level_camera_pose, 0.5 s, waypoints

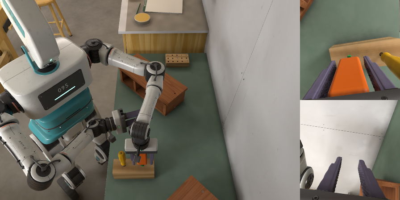R -12 963 685, 95 0 31, 0 100 0, 40. L -43 1067 497, 0 100 -1, -100 0 -1, 66. Base. Camera 1180, -1 78 62, 100 1 0
R497741421595500531500600500040 L489767374500600499400500499066 B500500500

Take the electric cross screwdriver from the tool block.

L489767374500600499400500499032
